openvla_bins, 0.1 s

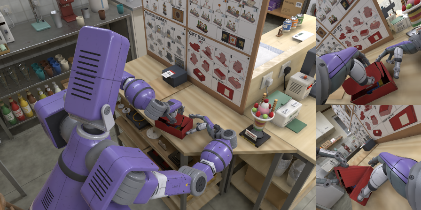R 160 98 1245, -90 13 41, 24 -65 72, 96, tips 15 -12 123, 23 106 124, 6 106 126, -10 40 66. L 96 56 1198, 21 57 79, -53 75 -40, 38, tips 15 -21 124, 21 -73 125, 4 -74 125, -12 -73 122. Base. Camera 1800, -6 -75 -66

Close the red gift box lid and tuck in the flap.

128 128 128 128 128 128 255 128 128 128 128 128 128 128 128 128 128 128 128 129 127 129 130 129 126 53 128 128 128 128 129 128 128 128 128 128 128 128 128 128 128
